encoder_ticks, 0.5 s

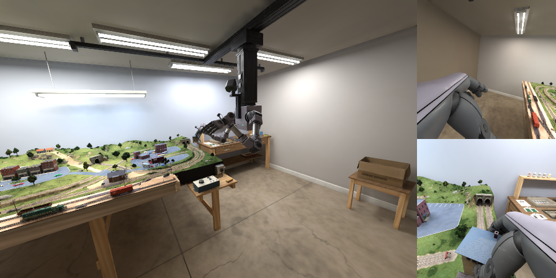R joints 23 15 102 -26 -99 94, 546 -465 228, 50 -6 -86, -12 -99 0, 43, tips 15 18 124, 23 75 125, 5 75 125, -13 75 122, -33 71 109. L joints 24 40 125 11 -82 81, 568 432 427, 72 -21 -65, -51 -81 -30, 96, tips 15 12 123, 26 -105 124, 5 -106 125, -16 -106 122, -40 -102 103. Torso joints 784. Base. Camera 779 1433 566, -21 -96 -19, -97 23 -6
2312,2214,3209,1755,920,3116,43,15,18,124,23,75,125,5,75,125,-13,75,122,-33,71,109,2316,2499,3474,2169,1114,2965,96,15,12,123,26,-105,124,5,-106,125,-16,-106,122,-40,-102,103,784,0,0,2048

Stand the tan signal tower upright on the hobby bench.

2314,2211,3207,1751,920,3116,28,15,30,122,22,69,124,5,71,125,-13,74,121,-34,71,109,2316,2501,3473,2171,1117,2966,96,15,12,123,26,-105,124,5,-106,125,-16,-106,122,-40,-102,103,784,-57,-40,1997
